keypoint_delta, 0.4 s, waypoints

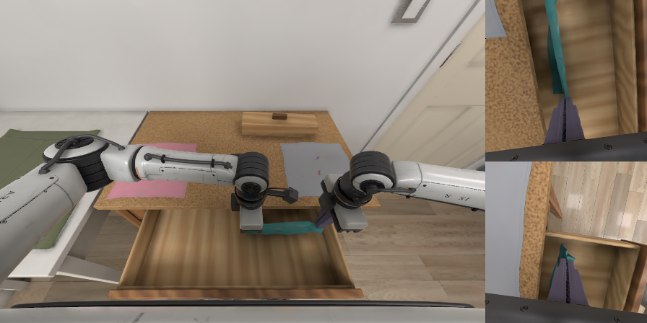R 232 510 187, 0 100 1, 0 1 -100, 2. L 19 512 186, 0 100 0, 1 0 -100, 2. Base. Head 0 50. Camera 1299, 0 77 64, 100 0 0

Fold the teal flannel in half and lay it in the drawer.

R500512476500499495500499504 L500510475500500504500500495 E501500
